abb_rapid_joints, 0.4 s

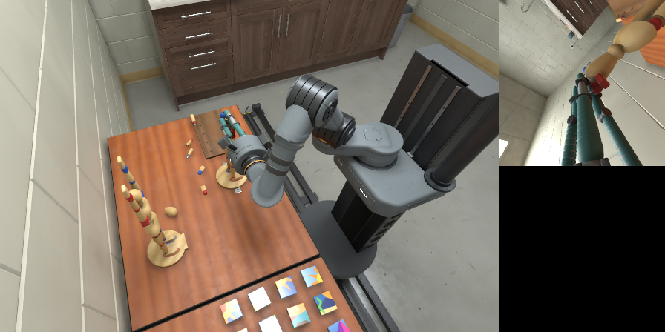R joints 24 -52 34 121 -106 121 -150, 490 -213 317, 1 -100 -6, 7 6 -100, 21. Torso joints 692. Base. Camera 668 411 920, -23 -56 -79, -93 37 0
MoveAbsJ [24.4,-51.8,33.7,121.0,-105.9,121.4,-150.2], vmax, fine, tool0;
g_MoveTo 20.6;
Set_torso [692.3];
Set_base [0.0,0.0,0.0];

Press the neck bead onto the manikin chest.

MoveAbsJ [24.7,-51.9,34.4,120.5,-104.5,119.5,-149.3], vmax, fine, tool0;
g_MoveTo 18.6;
